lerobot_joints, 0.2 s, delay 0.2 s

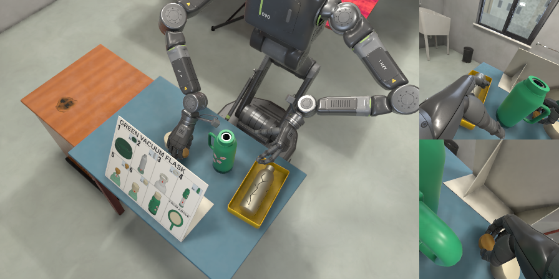R joints 83 12 -117 71 46 -46 85, 583 -30 779, 0 0 -100, 100 7 0, 33, tips 15 23 124, 21 72 126, 4 72 125, -13 67 122, -28 69 110. L joints 43 69 -81 128 164 53 -21, 439 208 885, 52 -63 -57, -77 -63 0, 96, tips 15 13 123, 23 -104 125, 6 -106 125, -10 -40 66, -22 -40 59. Torso joints 308. Base. Camera 1032 419 1926, -42 -30 -86, -62 79 2
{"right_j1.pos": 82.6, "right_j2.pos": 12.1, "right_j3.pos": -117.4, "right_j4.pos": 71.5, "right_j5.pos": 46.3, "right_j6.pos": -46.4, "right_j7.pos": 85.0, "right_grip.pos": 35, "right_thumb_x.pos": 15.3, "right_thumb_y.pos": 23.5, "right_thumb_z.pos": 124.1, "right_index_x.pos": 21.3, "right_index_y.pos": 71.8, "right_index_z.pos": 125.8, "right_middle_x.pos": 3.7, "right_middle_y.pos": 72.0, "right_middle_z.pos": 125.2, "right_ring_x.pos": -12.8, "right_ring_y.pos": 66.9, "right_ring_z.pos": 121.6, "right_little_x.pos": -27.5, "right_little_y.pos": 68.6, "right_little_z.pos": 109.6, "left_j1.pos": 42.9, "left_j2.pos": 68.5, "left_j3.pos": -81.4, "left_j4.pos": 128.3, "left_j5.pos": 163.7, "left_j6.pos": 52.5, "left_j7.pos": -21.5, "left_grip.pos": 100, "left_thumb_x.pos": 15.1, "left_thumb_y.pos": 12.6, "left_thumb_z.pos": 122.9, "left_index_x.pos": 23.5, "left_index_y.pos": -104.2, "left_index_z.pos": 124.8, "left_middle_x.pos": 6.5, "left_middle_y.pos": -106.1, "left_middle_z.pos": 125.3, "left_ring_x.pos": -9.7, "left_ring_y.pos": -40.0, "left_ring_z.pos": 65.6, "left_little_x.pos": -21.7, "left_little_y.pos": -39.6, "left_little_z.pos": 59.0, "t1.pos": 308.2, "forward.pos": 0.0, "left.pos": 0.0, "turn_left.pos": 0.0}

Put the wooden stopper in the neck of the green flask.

{"right_j1.pos": 83.6, "right_j2.pos": 12.6, "right_j3.pos": -117.0, "right_j4.pos": 72.9, "right_j5.pos": 46.9, "right_j6.pos": -47.3, "right_j7.pos": 84.7, "right_grip.pos": 19, "right_thumb_x.pos": 19.6, "right_thumb_y.pos": 63.1, "right_thumb_z.pos": 106.9, "right_index_x.pos": 20.4, "right_index_y.pos": 44.3, "right_index_z.pos": 116.8, "right_middle_x.pos": 4.7, "right_middle_y.pos": 56.5, "right_middle_z.pos": 120.2, "right_ring_x.pos": -12.8, "right_ring_y.pos": 63.4, "right_ring_z.pos": 121.6, "right_little_x.pos": -27.5, "right_little_y.pos": 66.1, "right_little_z.pos": 109.6, "left_j1.pos": 42.9, "left_j2.pos": 68.5, "left_j3.pos": -81.4, "left_j4.pos": 128.3, "left_j5.pos": 163.7, "left_j6.pos": 52.6, "left_j7.pos": -21.5, "left_grip.pos": 100, "left_thumb_x.pos": 15.0, "left_thumb_y.pos": 12.6, "left_thumb_z.pos": 123.1, "left_index_x.pos": 23.7, "left_index_y.pos": -106.0, "left_index_z.pos": 123.8, "left_middle_x.pos": 6.5, "left_middle_y.pos": -106.1, "left_middle_z.pos": 125.2, "left_ring_x.pos": -9.7, "left_ring_y.pos": -39.9, "left_ring_z.pos": 65.4, "left_little_x.pos": -21.5, "left_little_y.pos": -39.5, "left_little_z.pos": 58.7, "t1.pos": 308.3, "forward.pos": 0.1, "left.pos": 0.0, "turn_left.pos": 0.0}
